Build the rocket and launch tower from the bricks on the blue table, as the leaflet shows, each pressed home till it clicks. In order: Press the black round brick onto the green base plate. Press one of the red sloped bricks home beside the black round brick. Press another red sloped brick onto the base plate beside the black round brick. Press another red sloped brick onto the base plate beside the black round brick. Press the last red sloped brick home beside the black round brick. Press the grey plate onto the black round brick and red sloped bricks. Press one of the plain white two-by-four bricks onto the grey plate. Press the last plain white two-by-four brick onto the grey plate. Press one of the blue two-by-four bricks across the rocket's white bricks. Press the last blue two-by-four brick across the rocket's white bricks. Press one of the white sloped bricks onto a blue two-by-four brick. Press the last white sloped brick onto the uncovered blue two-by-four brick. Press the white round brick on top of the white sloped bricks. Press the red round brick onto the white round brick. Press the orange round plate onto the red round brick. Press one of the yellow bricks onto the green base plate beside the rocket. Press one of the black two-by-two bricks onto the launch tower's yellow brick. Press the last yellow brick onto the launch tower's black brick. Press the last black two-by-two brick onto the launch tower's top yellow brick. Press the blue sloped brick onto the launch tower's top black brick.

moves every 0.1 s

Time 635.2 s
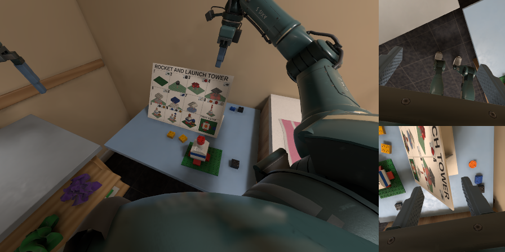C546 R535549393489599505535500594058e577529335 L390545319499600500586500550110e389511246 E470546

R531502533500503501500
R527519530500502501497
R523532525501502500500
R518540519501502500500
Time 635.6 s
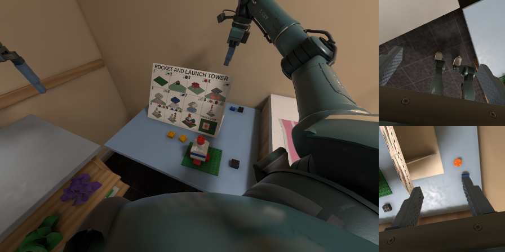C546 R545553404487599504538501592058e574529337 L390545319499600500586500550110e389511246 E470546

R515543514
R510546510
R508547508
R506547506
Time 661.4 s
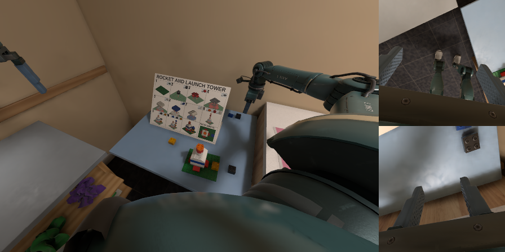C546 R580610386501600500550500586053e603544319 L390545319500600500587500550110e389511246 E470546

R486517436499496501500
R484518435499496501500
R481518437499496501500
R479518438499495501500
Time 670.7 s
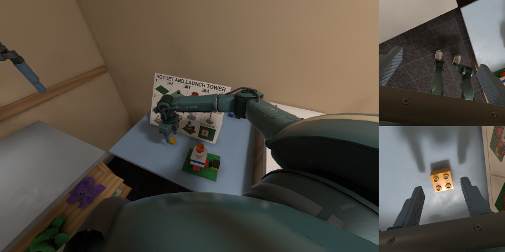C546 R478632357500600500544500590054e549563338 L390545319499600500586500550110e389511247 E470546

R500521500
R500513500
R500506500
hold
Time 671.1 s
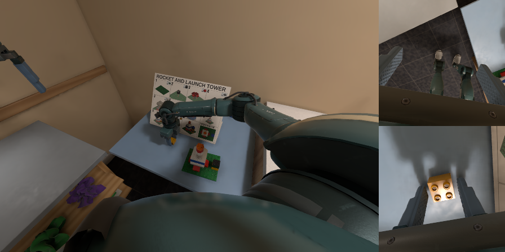C546 R478638357500600500543500590044e548566337 L390545319499600500586500550110e389511247 E470546

hold
R500500500500500500476
hold
hold
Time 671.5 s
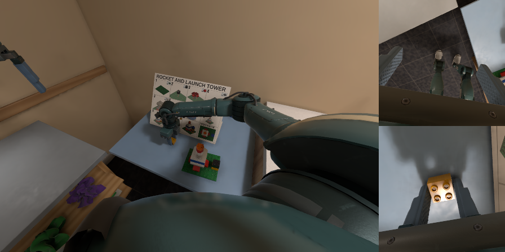C546 R478638357500600500543500590034e548566337 L390545319499600500587500550110e389511247 E470546

hold
hold
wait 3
R504489501
R510478503
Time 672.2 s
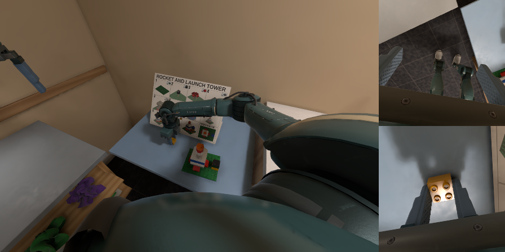C546 R479637357501600500543500590030e549565337 L390545319499600500586500550110e389511246 E470546

R523471507500499500500
R537471509500498500500
R549471510500497500500
R555474507500497499500
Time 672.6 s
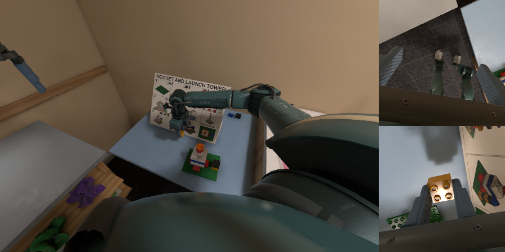C546 R490626360500600501541499591030e563558338 L390545319499600500587500550110e389511246 E470546

R558476501500497499500
R557478492500497499500
R554478480499496499500
R548478467499496499500e549480475
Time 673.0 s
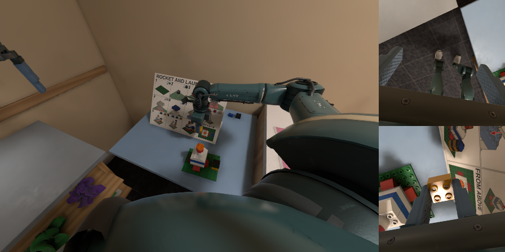C546 R513616359501600501537498593030e585551331 L390545319500600500587500550110e389511246 E470546

R538482455500497500500e544481473
R529487446500497500500
R521496441499497499500
R515507441
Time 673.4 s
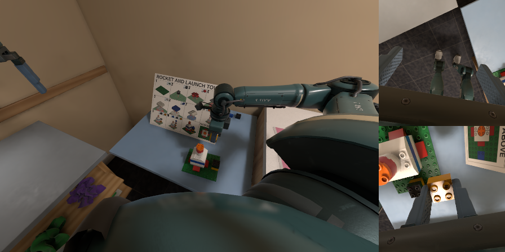C546 R529610337501600502532498595030e601545320 L390545319499600500586500550110e389511247 E470546

R508522451499499500500
R504532464499499500500
R501532479
R500525491
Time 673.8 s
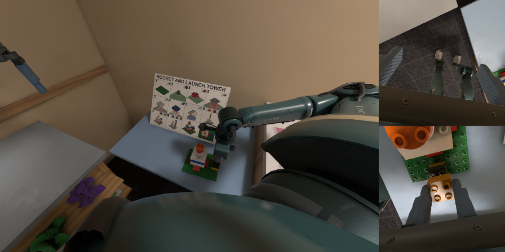C546 R532621322502600501530498595030e603548318 L390545319499600500586500550110e389511246 E470546

R499514498
R500505499
hold
hold
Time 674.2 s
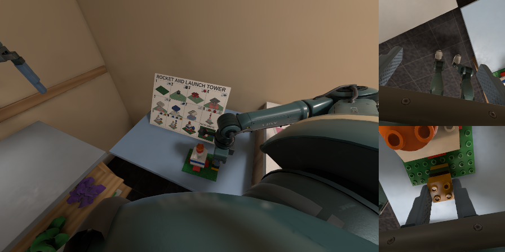C546 R532625321501600501530498595030e603549318 L390545319499600500587500550110e389511246 E470546

R500502500
R500503500499500500500
R500504499
R500505500
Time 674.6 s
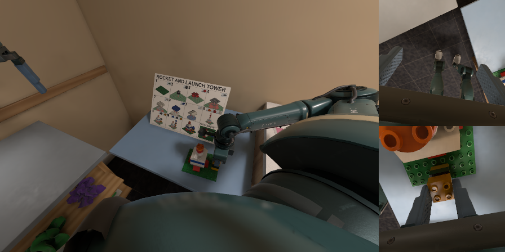C546 R532626321501600500530499595030e603549318 L390545319499600500586500550110e389511246 E470546

R500506500
R500506500
R500506499
R500508499
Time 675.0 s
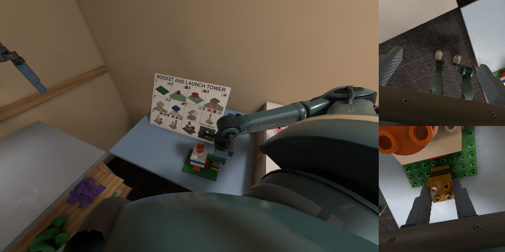C546 R532627321502600501530499595030e602550318 L390545319499600500586500550110e389511247 E470546

R500511499
R500511498
R500506499
R500501499
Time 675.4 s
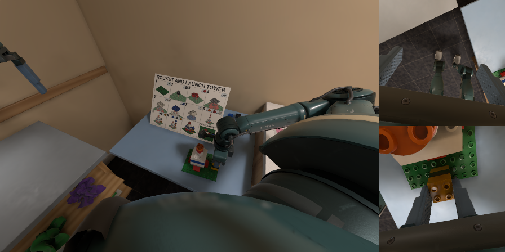C546 R532628321501600501530498595030e602550319 L390545319499600500586500550110e389511247 E470546

R500500499499500500500
hold
hold
R500500500
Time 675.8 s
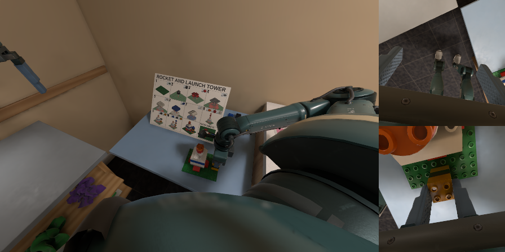C546 R532628321501600501531499595030e602550318 L390545319499600500586500550110e389511246 E470546

R500500500499500500515 L500500500
R500500500500500500512
hold
hold
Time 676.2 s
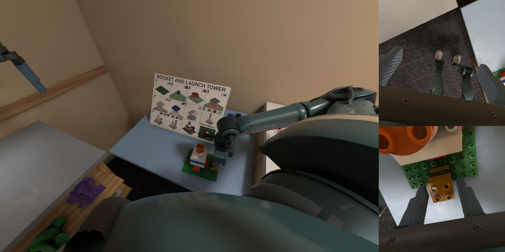C546 R532628321501600501531499595042e603550318 L390545319499600500587500550110e389511246 E470546

R500498500
R500490500
R500478501
R500465502
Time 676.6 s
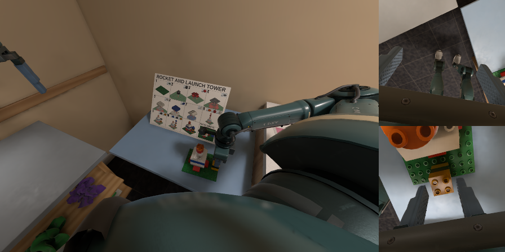C546 R532622321501600501530499595042e603549318 L390545319499600500587500550110e389511246 E470546

R499456504
R498450509500501500500
R497448515
R495455528499502500500
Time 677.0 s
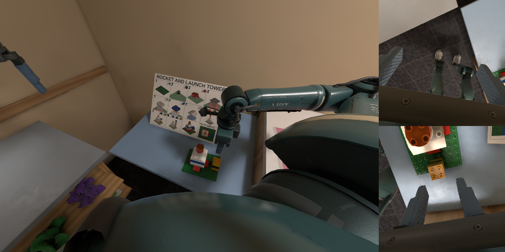C546 R531601325500600501532499595042e605543317 L390545319499600500586500550110e389511246 E470546

R492465540499503500500e489493513
R491475545499503500500
R491482543500503500500
R494489534
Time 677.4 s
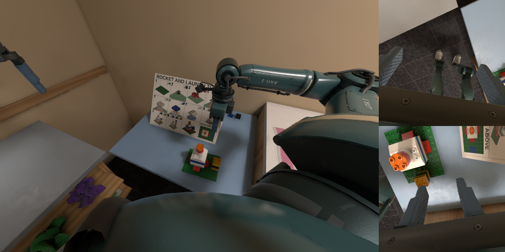C546 R527591343500600499536501593042e600542322 L390545319499600500586501550110e389511246 E470546

R496492524501502500500
R498496512
hold
R500500501
hold
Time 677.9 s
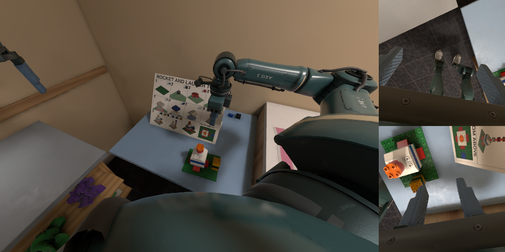C546 R527589347500600500537500593042e597542324 L390545319499600500586500550110e389511246 E470546

hold
R500504500e500504500 L500504500e500504500
R500511500e500511500 L500511500e500511500
R500519500e500518500 L500519500e500519500
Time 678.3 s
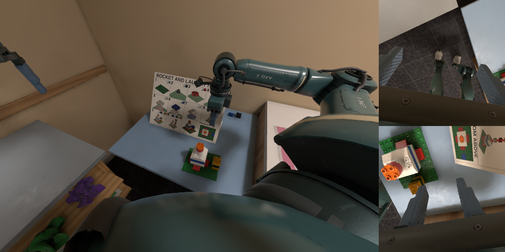C546 R527590347500600500537500593042e597541324 L390545319499600500587500550110e389510246 E470546

R500525500e500522500 L500525500e499523499
R500528500e501524499 L500528500e498525499
R500526499e501522499 L500526500e499523499
R500522500e500521500 L500522500e500522500
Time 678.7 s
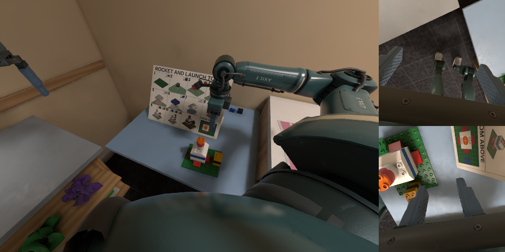C546 R527592347500600500537500593042e597542324 L390547319499600500587500550110e388512246 E470546

R500520500e500522500 L500521500e500522500
R500521500e500522500 L500521500e500522500
R500521500e500522500 L500521500e500521500
R500520500e500521500 L500520500e500521500
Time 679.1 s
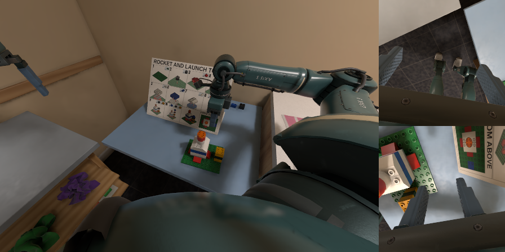C546 R527591347500600500537500593042e597541324 L390547319499600500587500550110e388511246 E470546

R500519500e500520500 L500518500e501519500
R500514500e500518501 L500514500e502517501
Re500512500
R500501500 L500501500
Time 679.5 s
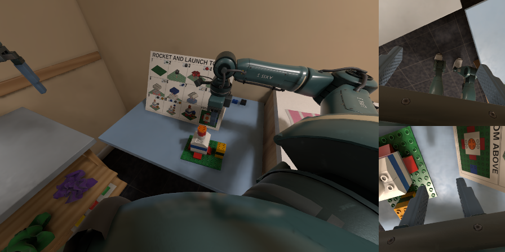C546 R527589347500600500537500593042e597542324 L390545319499600500586500550110e389511246 E470546

hold
hold
hold
R512502500
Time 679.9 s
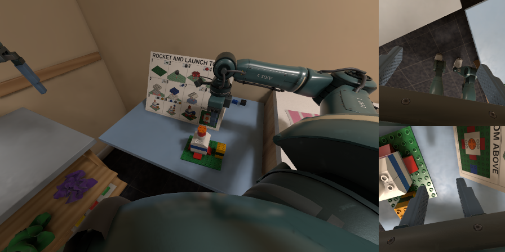C546 R527590347500600500537500593042e597542324 L390545319499600500586500550110e389511246 E470546

R526504500500500500503
R541506502
R551507504500501500505
R559508508
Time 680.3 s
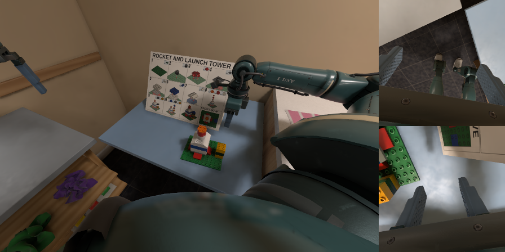C546 R545592348500600500538500593049e608540313 L390545319499600500586500550110e389511246 E470546

R562509513500501500504
R562508520500502500500
R559508528e512497480
R552507538500501500500
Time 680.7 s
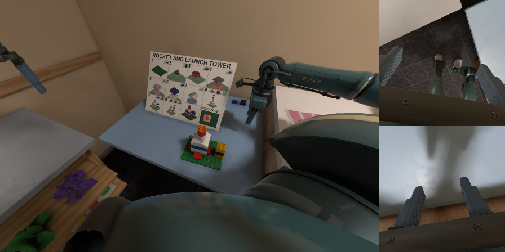C546 R570595358500600500539501592053e617536300 L390545319499600500586500550110e389511246 E470546

R544505548500501500500
R532504556500502499500
R522504561500502499504
R511504563
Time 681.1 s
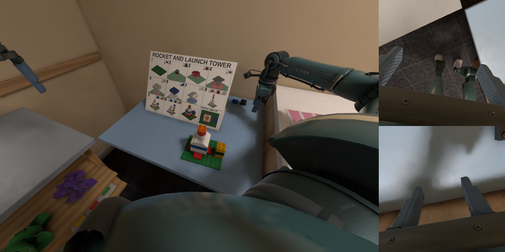C546 R583597381499600498542502591057e611539309 L390545319499600500587500550110e389511246 E470546

R505504562e461509546
R500506557501501499497e456508542
R498507551
R495512540
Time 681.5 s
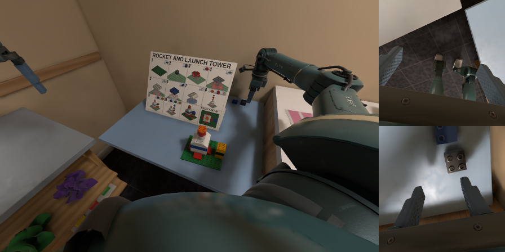C546 R584600402499600498543502590054e594543327 L390545319499600500586501550110e389511246 E470546

R494513529
R496512517
R497507508
hold
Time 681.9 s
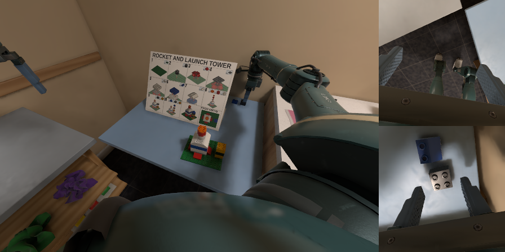C546 R583604408500600499543502590054e581545334 L390545319499600500586501550110e389511246 E470546

hold
hold
hold
R499510500
R498519500500500500490
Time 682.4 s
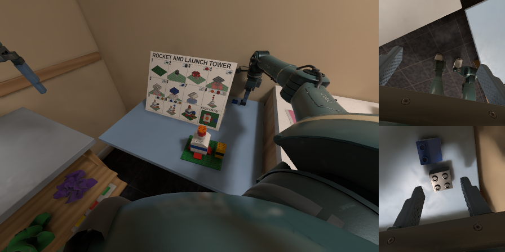C546 R583604408500600499542501591054e581546334 L390545319499600500586500550110e389511246 E470546

R498519501
R499512501
R500505500
R500502500
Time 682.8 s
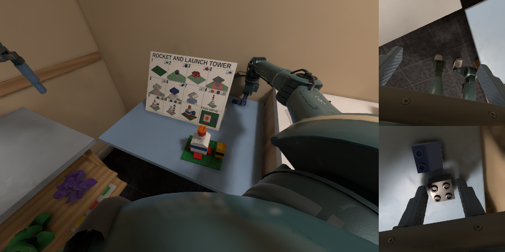C546 R582611408500600499542501591044e579548334 L390545319499600500587500550110e389511246 E470546

hold
R500500500500499500476
hold
R500500500500500500500
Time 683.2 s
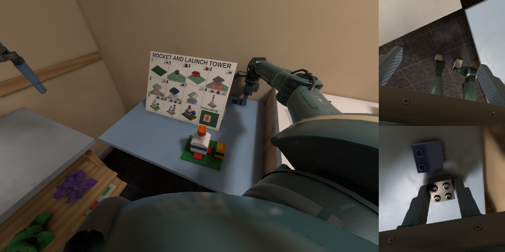C546 R582611408500600499542501591032e579548334 L390545319499600500587500550110e389511246 E470546

hold
hold
hold
R500492493
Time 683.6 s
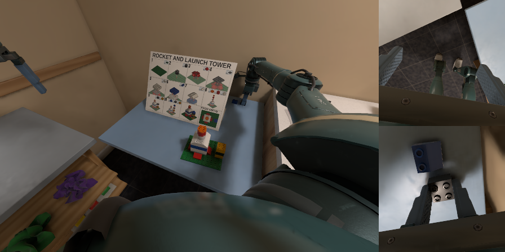C546 R582611408500600499542501591030e579548334 L390545319499600500586500550110e389511246 E470546

R501485485500499500500
R502483473
R501487464500498501500
R499488455
